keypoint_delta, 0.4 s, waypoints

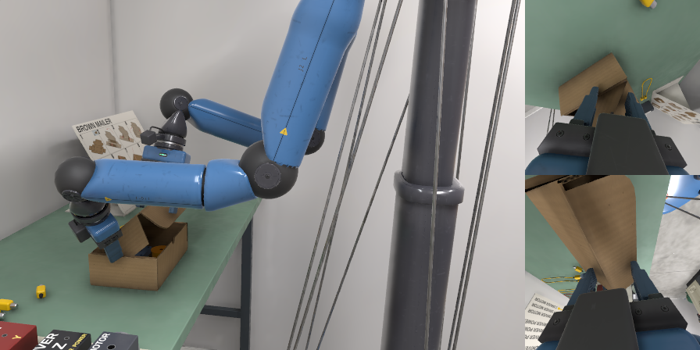R -220 322 991, -15 93 -33, 98 10 -17, 64. L -307 386 915, -2 79 61, -68 -46 57, 50. Base. Camera 478, 1 24 97, 100 -3 0

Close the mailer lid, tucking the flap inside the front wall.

R519526496467481512452505505 L501505501497499501502504495 B500500500
